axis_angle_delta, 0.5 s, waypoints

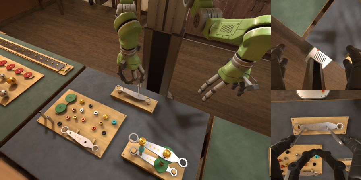R 476 21 1035, 0 0 -100, 2 100 0, 89, tips 18 -51 146, 18 55 146, -18 7 146, -18 -5 146. L 422 395 1081, 0 0 -100, 59 -81 0, 126, tips 18 74 147, 18 -74 147, -18 -74 147, -18 74 147. Base. Camera 900 250 1540, -58 -27 -77, -43 90 1

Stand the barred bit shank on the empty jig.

right position: 0.2 0.4 0.1; rotation: 0.95 -0.26 0.16 0.4; gripper: 7.5; thumb: 0.0 1.1 0.0; index: 0.0 -1.8 0.1; middle: 0.0 -1.2 -0.6; ring: 0.0 1.3 -0.6
left position: 0.0 0.0 0.0
